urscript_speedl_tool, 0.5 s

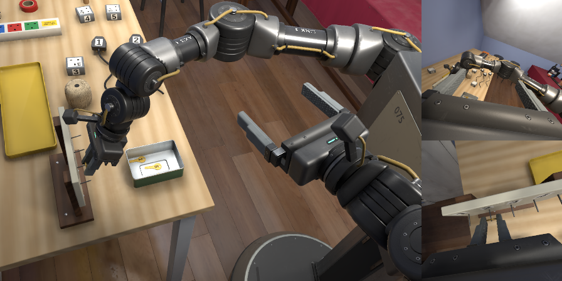R -185 740 471, -42 89 -16, -36 0 93, 21. L 153 387 373, -50 14 85, 85 -9 52, 110. Camera 890, 11 79 61, 99 -13 0

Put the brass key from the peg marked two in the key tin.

speedl(in_tool([-0.094, 0.010, -0.062, -0.06, -0.04, 0.11]), a=5) # right
rq_move(213) # right
speedl(in_tool([0.000, 0.000, 0.000, 0.00, 0.00, 0.00]), a=5) # left
rq_move(0) # left
